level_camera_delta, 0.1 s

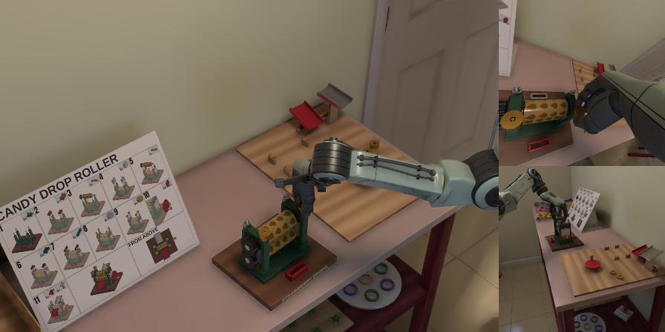R 125 1187 1235, 0 100 0, -11 0 99, 18, tips 19 38 148, 32 76 150, 7 73 150, -14 52 67. Base. Camera 1358, 0 66 75, 100 0 0

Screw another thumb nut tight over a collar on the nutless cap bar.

R500500500500496500501t500500500i500500500m500500500r500500500 B500500500
